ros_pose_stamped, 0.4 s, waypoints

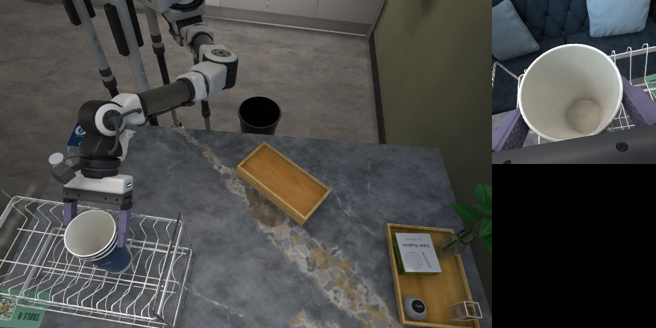R 637 -669 1105, 39 -66 -64, -86 -50 -1, 90. Base. Camera 978 -682 1704, -30 45 -84, 80 60 4
pose: {position: {x: 0.6368, y: -0.6689, z: 1.1046}, orientation: {x: 0.785, y: -0.453, z: 0.368, w: 0.207}}
gripper: {position: 0.0901}
base: {forward: 0.0000, left: 0.0000, turn_left: 0.000}

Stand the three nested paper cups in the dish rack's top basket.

pose: {position: {x: 0.6370, y: -0.6685, z: 1.1039}, orientation: {x: 0.785, y: -0.454, z: 0.368, w: 0.207}}
gripper: {position: 0.1100}
base: {forward: -0.0001, left: 0.0000, turn_left: 0.000}
